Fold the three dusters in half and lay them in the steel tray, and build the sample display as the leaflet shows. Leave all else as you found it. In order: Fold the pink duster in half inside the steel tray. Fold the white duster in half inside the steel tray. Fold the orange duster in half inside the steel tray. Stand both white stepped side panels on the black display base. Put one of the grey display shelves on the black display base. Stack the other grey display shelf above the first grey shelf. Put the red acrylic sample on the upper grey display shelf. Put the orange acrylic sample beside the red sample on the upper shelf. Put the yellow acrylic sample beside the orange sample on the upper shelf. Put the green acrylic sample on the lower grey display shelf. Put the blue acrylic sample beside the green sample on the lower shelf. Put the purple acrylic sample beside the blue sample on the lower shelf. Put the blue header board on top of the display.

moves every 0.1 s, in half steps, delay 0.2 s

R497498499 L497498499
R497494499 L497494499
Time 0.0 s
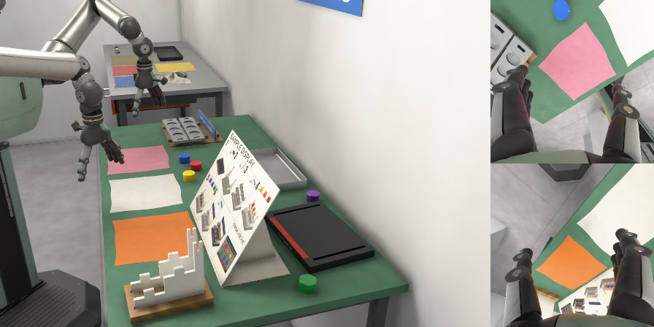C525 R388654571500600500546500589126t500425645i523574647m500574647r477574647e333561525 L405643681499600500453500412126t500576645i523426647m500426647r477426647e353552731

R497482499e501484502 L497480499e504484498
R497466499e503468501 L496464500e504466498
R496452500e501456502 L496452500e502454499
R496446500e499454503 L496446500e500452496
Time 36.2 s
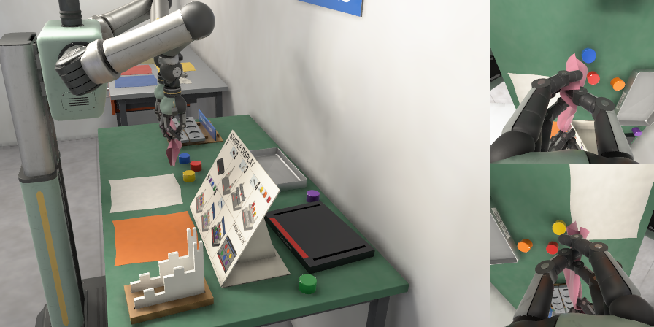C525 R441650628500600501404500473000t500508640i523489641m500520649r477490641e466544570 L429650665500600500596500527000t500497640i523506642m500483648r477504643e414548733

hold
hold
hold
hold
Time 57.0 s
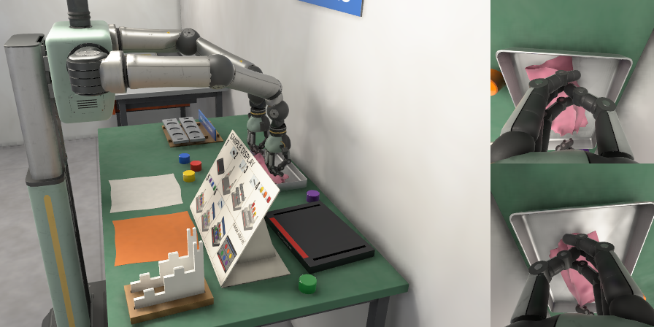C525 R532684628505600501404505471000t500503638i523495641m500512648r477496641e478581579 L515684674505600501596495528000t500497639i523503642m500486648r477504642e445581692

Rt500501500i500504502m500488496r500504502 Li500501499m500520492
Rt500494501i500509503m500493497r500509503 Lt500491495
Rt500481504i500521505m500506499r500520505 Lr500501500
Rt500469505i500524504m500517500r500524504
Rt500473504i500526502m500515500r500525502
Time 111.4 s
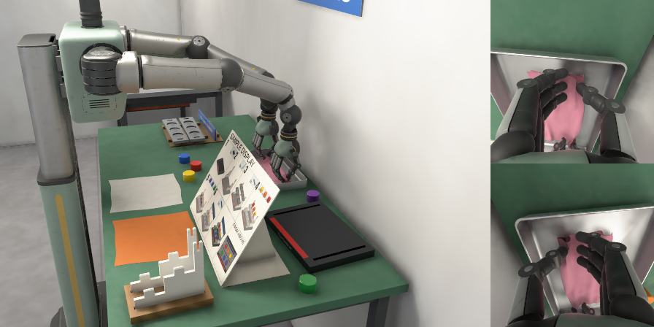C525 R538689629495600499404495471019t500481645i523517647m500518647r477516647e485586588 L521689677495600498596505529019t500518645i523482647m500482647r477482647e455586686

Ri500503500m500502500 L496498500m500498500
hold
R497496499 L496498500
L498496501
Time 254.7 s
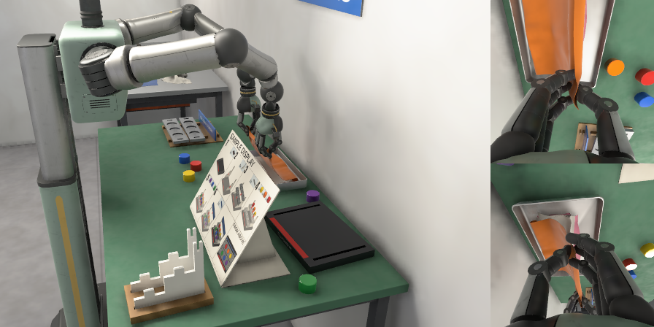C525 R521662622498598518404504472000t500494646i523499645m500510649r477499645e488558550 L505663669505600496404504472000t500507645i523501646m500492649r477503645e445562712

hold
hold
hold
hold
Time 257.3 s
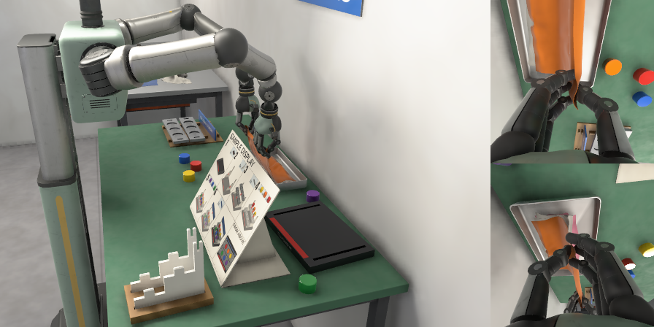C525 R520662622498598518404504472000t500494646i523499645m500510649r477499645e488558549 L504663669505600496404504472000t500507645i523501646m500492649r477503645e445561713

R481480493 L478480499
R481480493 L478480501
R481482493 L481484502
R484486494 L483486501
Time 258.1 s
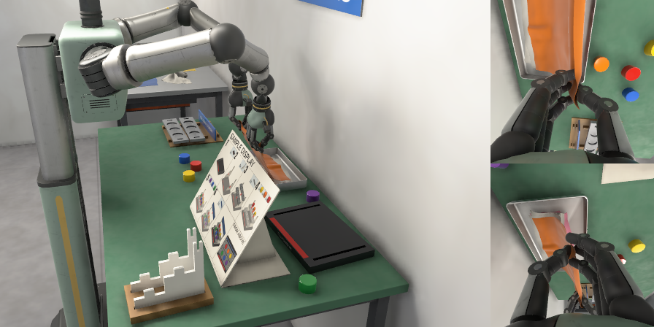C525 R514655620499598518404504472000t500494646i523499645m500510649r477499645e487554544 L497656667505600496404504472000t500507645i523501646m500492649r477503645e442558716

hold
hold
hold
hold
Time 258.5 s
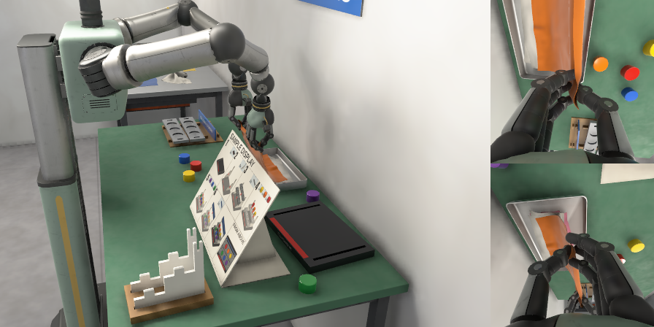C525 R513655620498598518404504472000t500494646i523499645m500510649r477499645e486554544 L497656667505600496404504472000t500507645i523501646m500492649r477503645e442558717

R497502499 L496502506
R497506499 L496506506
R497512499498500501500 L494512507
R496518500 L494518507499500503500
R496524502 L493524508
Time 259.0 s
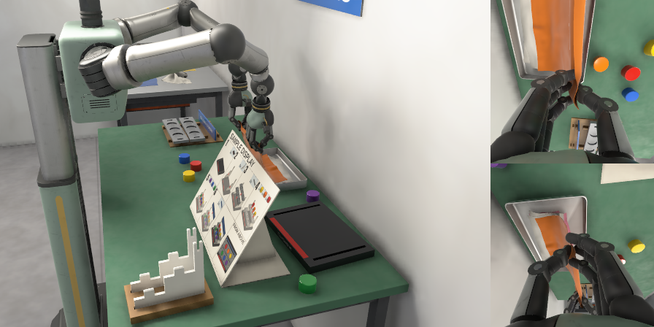C525 R513656620498598518404504472000t500494646i523499645m500510649r477499645e487555544 L497657667505600496404504472000t500507645i523501646m500492649r477503645e442558717

R496526502501500502500 L493528508
R496526502 L495528509e504512498
R498526501498500501500 L497528508501500502500
R503524501498500501500 L500526509
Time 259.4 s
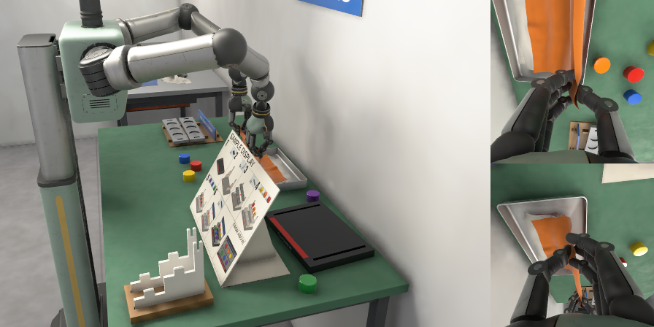C525 R513662621497598518404502472000t500494646i523499645m500510649r477499645e488558546 L497663668504600495404502472000t500507645i523501646m500492649r477503645e443561717

R505524502 L502524510501500502500
R510522502499500503500 L507522510499500503500
R514520502 L511520510499500503500
R517516503499500503500 L514516511500500504500
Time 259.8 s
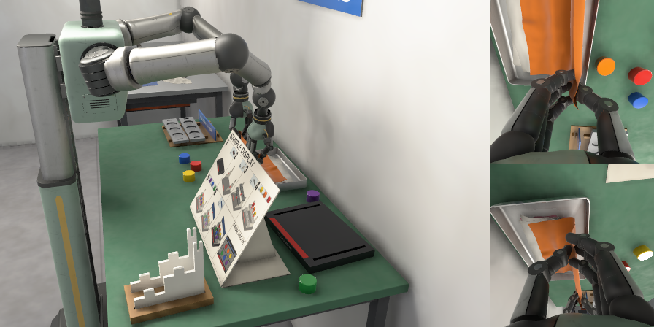C525 R514667622496598517404501471000t500494646i523499645m500510649r477499645e489561548 L498668669503600495404501472000t500507645i523501646m500492649r477503645e444564716

R520512504499500503500 L516512510500500504500
R522510505498502505500 L518512510500500504500
R522510505 L518510511500500504500
R525510506499500503500 L519510513500500504500
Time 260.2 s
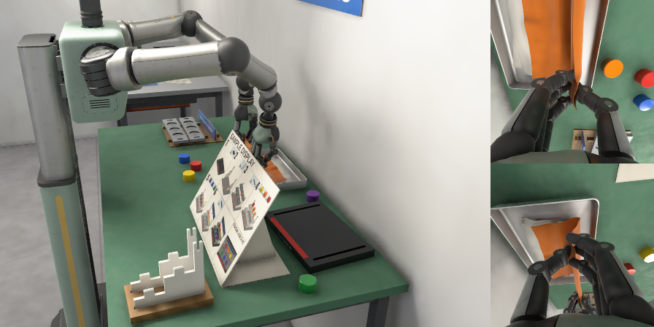C525 R518671623493598516404498471000t500494646i523499645m500510649r477499645e490564552 L502672670500600494404498472000t500507645i523501646m500492649r477503645e446567713

R525512506498500505500 L519512513500500504500
R522512505498500505500 L518514511500500504500
R522512505499500503500 L519514513500500504500
R521514503499500503500 L517512512500500504500
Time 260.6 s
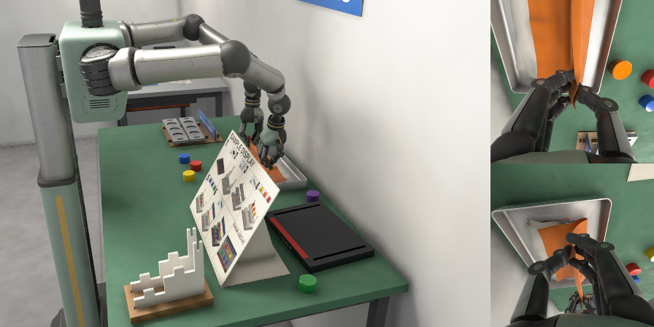C525 R524674625489598515404493472000t500494646i523499645m500510649r477499645e490567559 L507675671496600493404494472000t500507645i523501646m500492649r477503645e449570708

R521514503498500505500 L516514510500500504500e514532467
R520512504 L514514511500500504500
R517514503499500503500 L512514512500500504500
R514516502499500503500 L509514511500500504500
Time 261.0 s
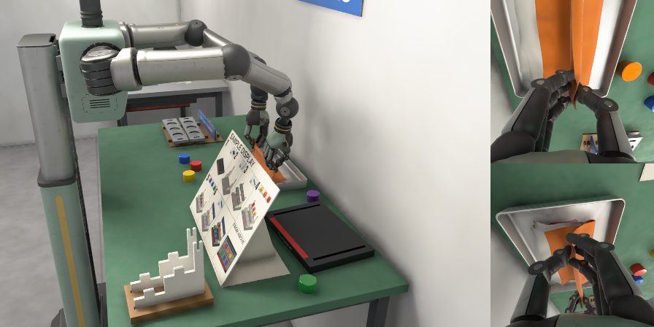C525 R528677626485598514405490471000t500494646i523499645m500510649r477499645e490571566 L511678672492599492404491472000t500507645i523501646m500492649r477503645e451574702

R512516501497500503500 L509514509500500504500
R512516501497502503500 L507514510500500504500
R512514501499502503500 L506512508
R509514500499500503500 L504510509499500503500
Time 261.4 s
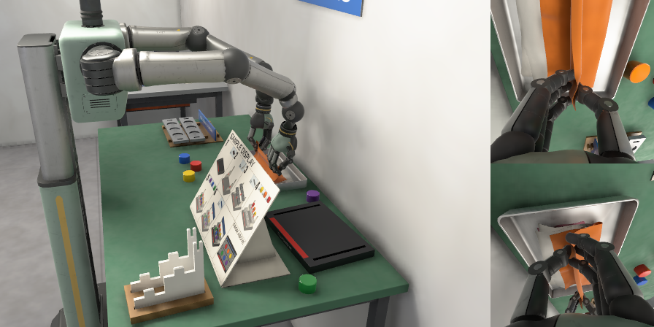C525 R531681627483598513405487471000t500494646i523499645m500510649r477499645e489575573 L514681673489599491405487472000t500507645i523501646m500492649r477503645e454579695

R507512501 L503508507
R504506500e492530526 L502504508
R502504499500500500500 L499502507501500502500
hold
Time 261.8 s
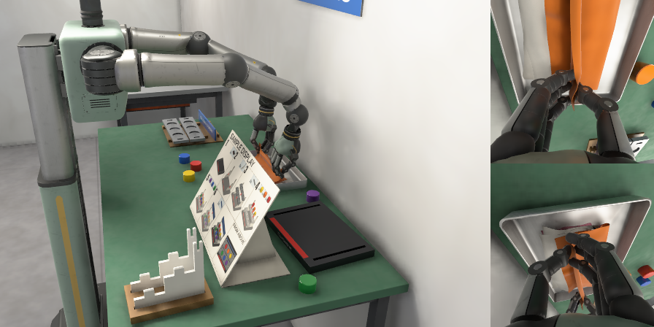C525 R534684628481597512405485472000t500494646i523499645m500510649r477499645e488580579 L516684674487599490405485472000t500507645i523501646m500492649r477503645e455583689

hold
hold
hold
hold
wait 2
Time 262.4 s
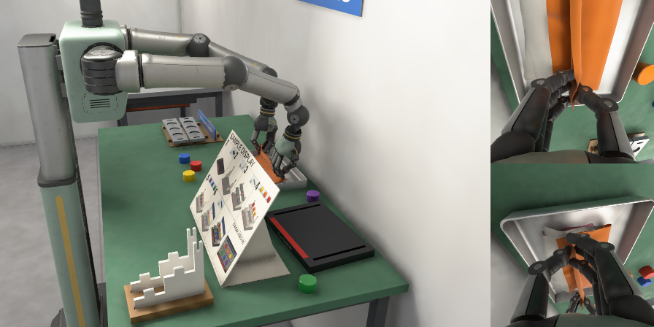C525 R534685628480597513405485472000t500494646i523499645m500510649r477499645e488582581 L517685674486599490405484473000t500507645i523501646m500492649r477503645e456584686

hold
R499498498t500504497i500504501m500494497r500504501 L494498507t500497498i500497500m500506497r500496501
Rt500493499i500514502m500503498r500514502 L496498506t500507499i500487501m500496498r500486501
R499496498t500484499i500517501m500511498r500517501 L496498506t500515500i500485500m500488498r500478501
R499496498t500482500m500512498 Lt500516500i500481500m500488498r500483500
Ri500513500r500514500 L496498502i500485500m500488499r500485500
Lr500491501
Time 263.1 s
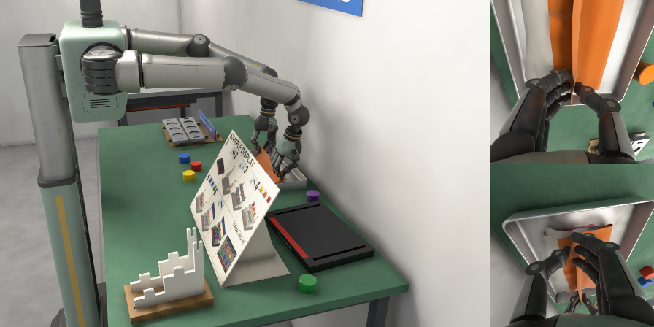C525 R535685628481597512405485472005t500489645i523509646m500513647r477509646e487583581 L517685675486599490405484472005t500512645i523492646m500489647r477493646e456585685

R497498499t500497500 Li500496501
hold
hold
hold
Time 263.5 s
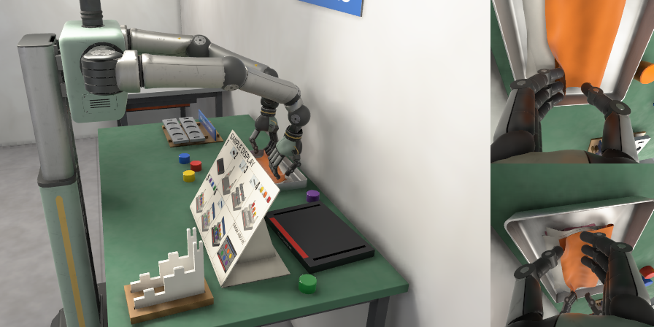C525 R535685628481597513405485472028t500476645i523521646m500522646r477521646e487583582 L518685675486599490405484472027t500523645i523478646m500478646r477479646e456585684

L494496501
R493498499 L492496502
R492498497 L490496502
hold
R495496498
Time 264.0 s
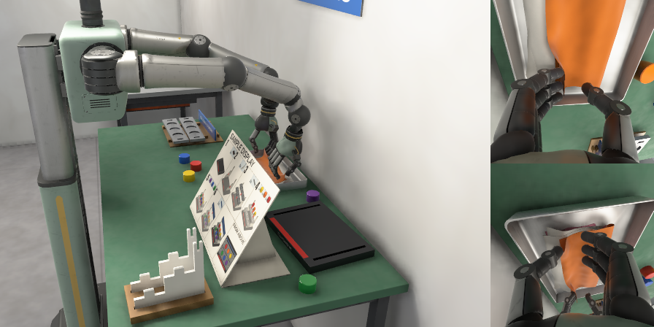C525 R535685628480597513405485472029t500476645i523522647m500523646r477523646e487583582 L518685675486599490405484472029t500524645i523478647m500477646r477477647e456585685

hold
hold
R496496500 L494496501
R497494499 L496492500501500497500
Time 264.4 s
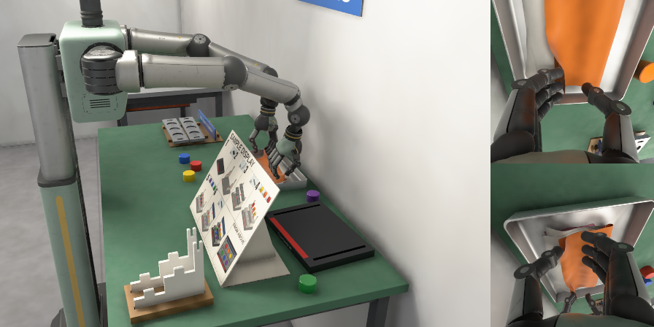C525 R535685628481597513405485472029t500476645i523522647m500523646r477523646e488582581 L517685675486599490405484472029t500524645i523478647m500477646r477477647e456585685

R499488498499500498500 L496488502
R500484500501500497500 L496486502501498497500
R500480500502500495500 L500484500500498496500
R500478500 L501482502500500496500
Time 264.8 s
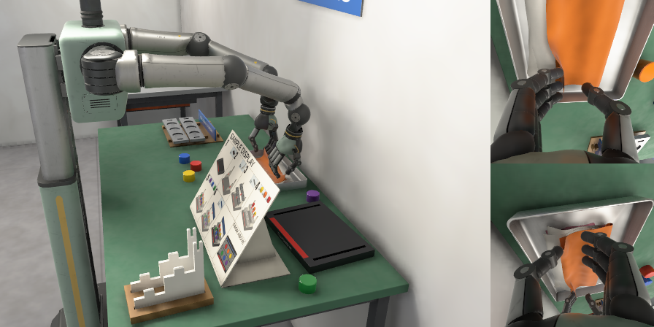C525 R536683628481597512405485472029t500476645i523522647m500523646r477523646e488582581 L518683676487599491405485472029t500524645i523478647m500477646r477477647e456583687

R502474499500500496500 L499478503502500495500
R498474501502500495500 L498476501502500495500
R496472500503500492500 L496474502502500495500
R494468496503500492500 L496470500503500492500
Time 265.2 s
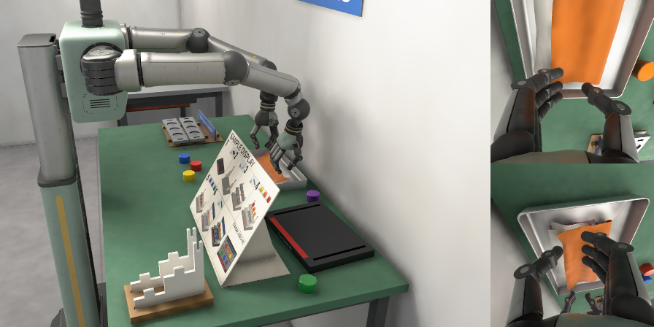C525 R537679628485598513405489471029t500476645i523522647m500523646r477523646e488578578 L519679676491599492405489472029t500524645i523478647m500477646r477477647e455580691

R491466495501500493500 L495466498502500490500
R489464496503500492500 L493464499502500490500
R488468499503500492500 L493468499501500493500
R490472498501500493500 L493472499502500495500
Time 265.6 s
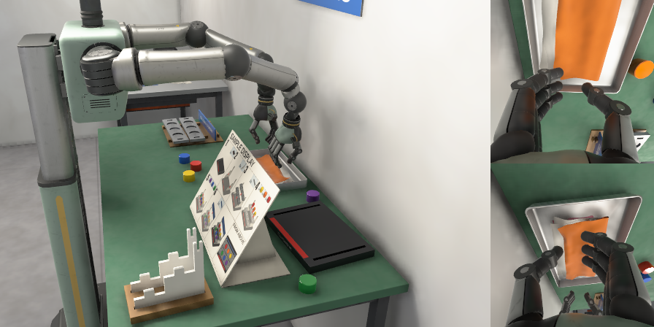C525 R536673628490598515404494471029t500476645i523522647m500523646r477523646e490572571 L519674676496600494404495471029t500524645i523478647m500477646r477477647e453575698

R492480497500500496500 L496480500
R495486498501500497500 L496486500501500497500
R497494499 Le500492496
hold
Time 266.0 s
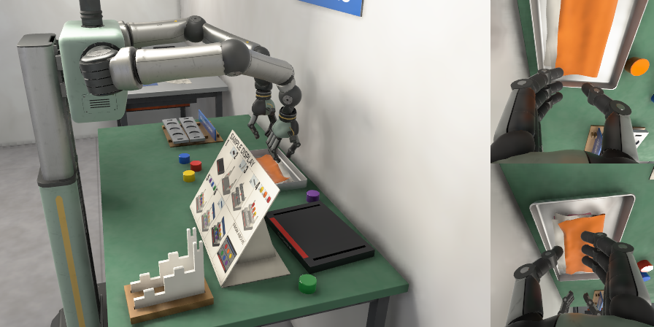C525 R535667628495599516404500471029t500476645i523522647m500523646r477523646e490567564 L518668676501600495404499471029t500524645i523478647m500477646r477477647e451571703

hold
hold
hold
hold
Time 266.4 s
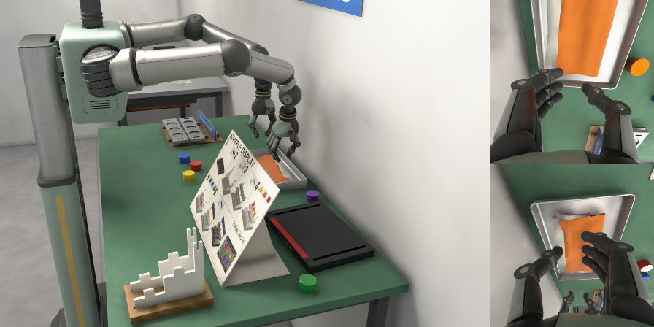C525 R535667628495598517404500471029t500476645i523522647m500523646r477523646e490567564 L518668676501600495404500471029t500524645i523478647m500477646r477477647e451569703

L499500498
R498498501
hold
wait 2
R494492496500504500500t500504500i500497500m500497500r500497500 L495492498500504500500t500497500i500504500m500502501r500504500
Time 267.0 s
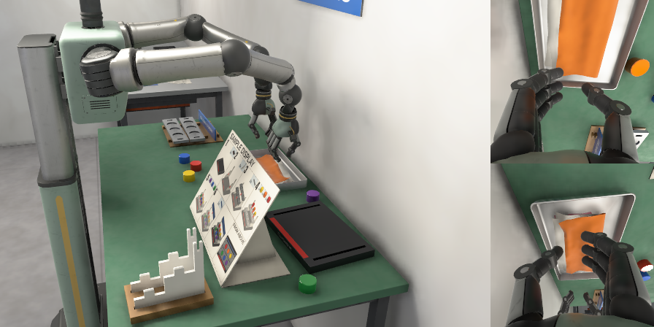C525 R535667628495598517404500471029t500476645i523522647m500523646r477523646e490568564 L519668676501600495404500472029t500524645i523478647m500477646r477477647e451569703

R489482496500508500500t500504499i500499500m500499500r500499500 L491484495502508499500t500496500m500504501
R484468494497514499500t500511497i500495499m500495499r500495499 L487474491504514498500t500499500i500501500m500501500r500501500
R479456492496518500500t500502500i500498500m500498500r500498500 L483464486504522500500t500494499i500503499m500503499r500504499
R473444490496522500500t500504499i500498500m500498500r500498500 L477454484504528500500t500499500i500501500m500502500r500501500
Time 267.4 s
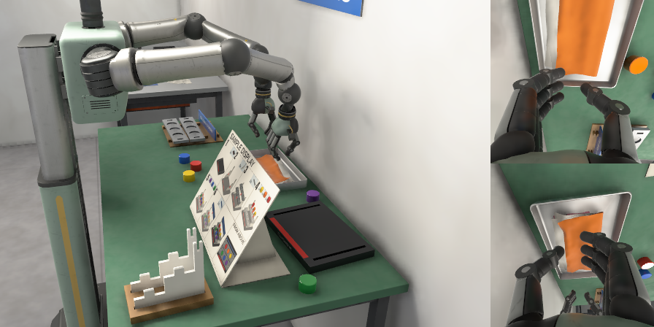C525 R534664627496599516403500475024t500479645i523521647m500521646r477521646e490567562 L518666675501600496403500476025t500522645i523481647m500479647r477480647e451568703

R471438489494526501500t500497501 L476448482506530499500t500497499i500503499m500503499r500503499
R468436488494528501500 L476448482506532499500t500500501i500500501m500501500r500499500
R469434490494528501500 L476448480507532501500i500499500r500499500
R470436487494528501500 L474448481507532501500i500499500r500499500
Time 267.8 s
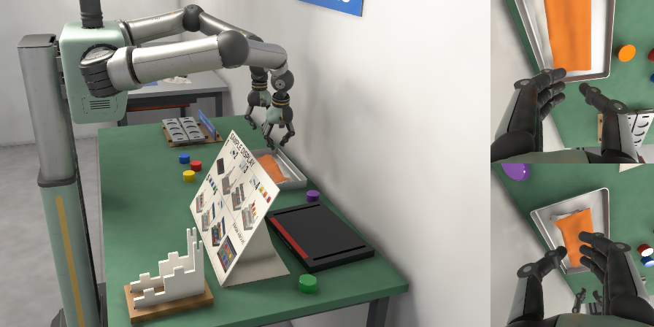C525 R529653625498599513400499493019t500482644i523519646m500519646r477519646e489560557 L514656671502600500400502496020t500520644i523482646m500482646r477482646e449561703

R470438487494526501500e489456494 L476448480507532501500
R470438487496528500500e484444494 L476446480506532499500
R470442483496528500500e481446491 L474448477506532499500
R473450475497530499500e481456482 L471452476504532500500e488456483
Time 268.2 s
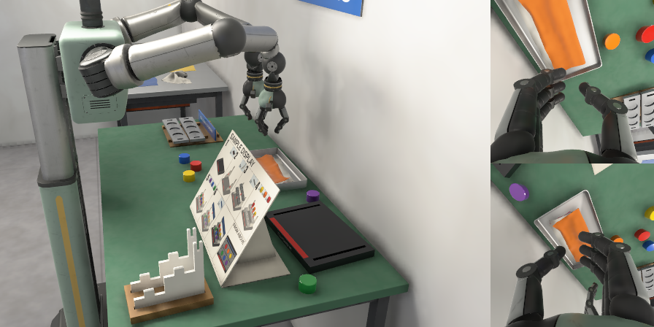C525 R523639622501600509401500514021t500480645i523518646m500519646r477519646e487552553 L509645667502600505402501521021t500520645i523482646m500481646r477481646e447552702

R475452470500532500500e482466471 L471452471504530500500e483444477
R476458462500532500500e480468465 L472452467504530498500e484450479
R477462460502532499500e478470462 L471452465502530499500e484460485
R478464462502530499500e481480458 L471452465502530499500
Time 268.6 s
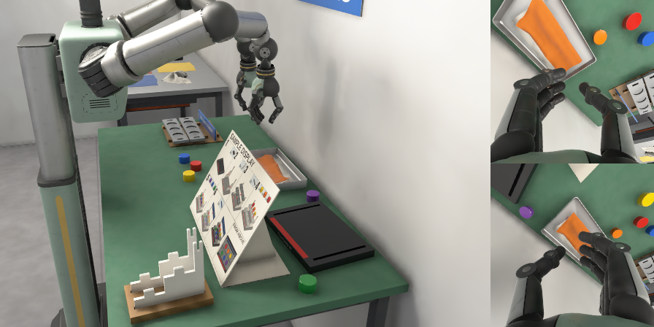C525 R518628616504600508407500537021t500480645i523518646m500519646r477519646e482542547 L504635662504600508410500543021t500520645i523481646m500481646r477481646e444541699

R478464462502532499500e481486458 L471452465502530499500
R477464460502532499500e475478461 L470456468502530499500
R478466457502532499500e472476458 L470458463502530499500
R479472450502532499500e475488454 L470464459502530499500
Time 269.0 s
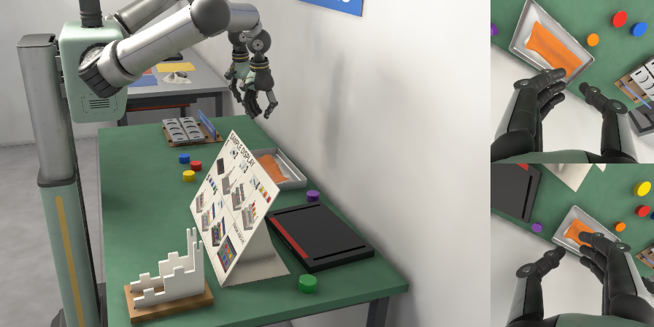C525 R513621607507599509419500558021t500480645i523518646m500519646r477519646e477536537 L498624654507599508422500563021t500520645i523481646m500481646r477481646e440532696

R483480439502532499500e476500447 L471472452502530499500
R487490429500532500500e475502445 L475482445501530497500
R491496418500534500500e465496443 L476490438501530497500
R491500418499532498500e465502443 L475496436502528499500
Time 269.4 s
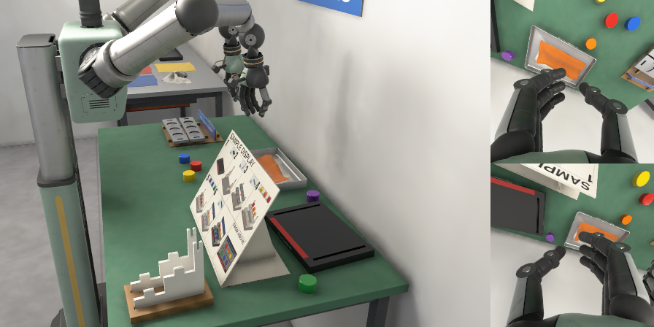C525 R510615595510599508435500576021t500480645i523518646m500519646r477519646e471533525 L492618644510599508439500579021t500520645i523481646m500481646r477481646e437526693

R491500418499532498500e470516443 L476496438500526500500
R492500425500530500500e473520446 L476496443500526500500
R493500437500524500500 L480498452500522500500
R495500456499518498500 L485498467499516498500
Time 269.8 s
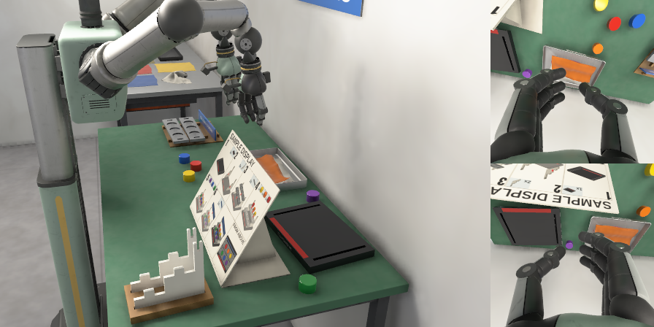C525 R509616577512599506455500590021t500480645i523518646m500519646r477519646e463535512 L488617630512599506456500590021t500520645i523481646m500481646r477481646e437524686

R495500474499512498500 L489500481499510498500
R495500489 L494498492
R497498499
hold
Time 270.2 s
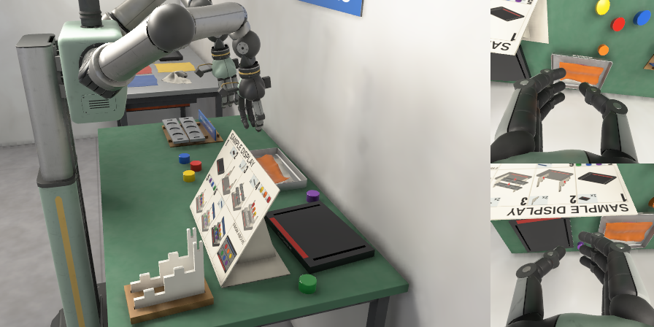C525 R508616568513599506466499594021t500480645i523518646m500519646r477519646e459538504 L486617624513599505466500594021t500520645i523481646m500481646r477481646e437523681

hold
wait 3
R497496503
hold
hold
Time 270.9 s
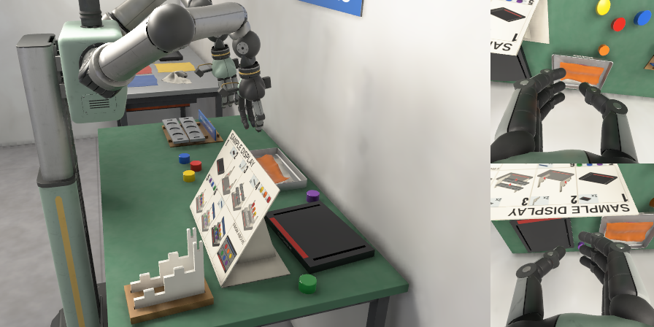C525 R508616568513599505466500594021t500480645i523518646m500519646r477519646e459538503 L486617623513599505466500594021t500520645i523481646m500481646r477481646e437523681

hold
B499498500
B494491500
B487481500
B480472501
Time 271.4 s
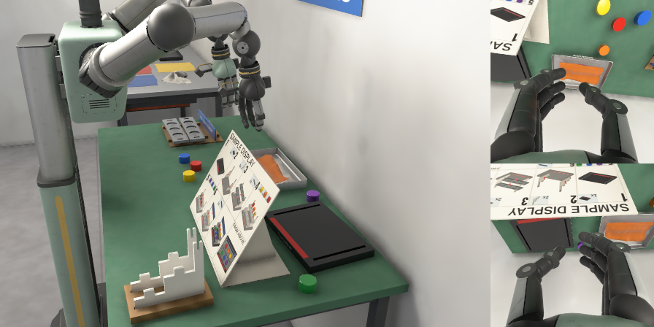C525 R509616568513599505466500594021t500480645i523518646m500519646r477519646e459538503 L486617623513599505466500594021t500520645i523481646m500481646r477481646e437523681

B474464500
B469456500
B467452500
B464447501
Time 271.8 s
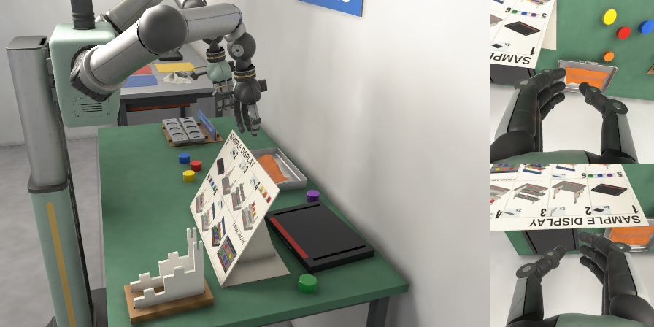C525 R504616556513599505466500594021t500480645i523518646m500519646r477519646e454538490 L481617611513599504466500594021t500520645i523481646m500481646r477481646e433523667

B463447501
B463448501
B465450500
B467453500
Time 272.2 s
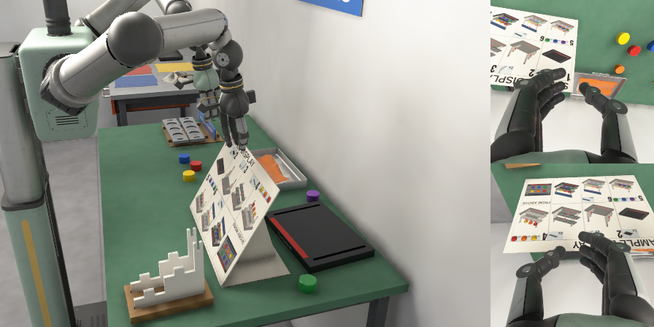C525 R496616529513599505466500594021t500480645i523518646m500519646r477519646e447538465 L473617584513599505466500594021t500520645i523481646m500481646r477481646e424523642

B472461500
B476467500
B484476500
B490484500
